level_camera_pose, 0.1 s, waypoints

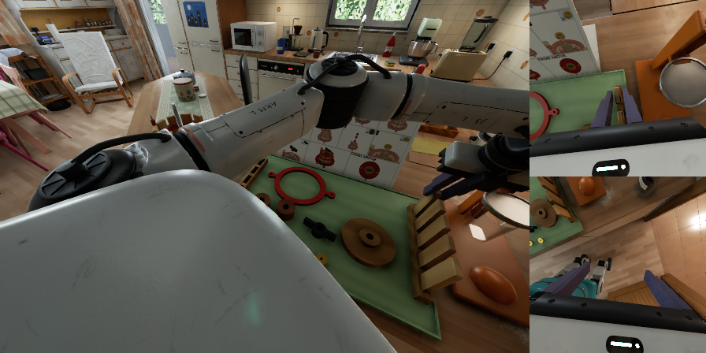R 369 124 -181, 0 100 0, 53 0 -85, 128. L 437 352 306, 16 93 34, 89 0 -45, 23. Base. Head 58 44. Camera 471, 0 69 72, 100 0 0
R592531205500600500553500415128 L609588326516593534589500455023 B500500500 E500500

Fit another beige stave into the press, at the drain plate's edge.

L609588326516593533590500456000 E499500
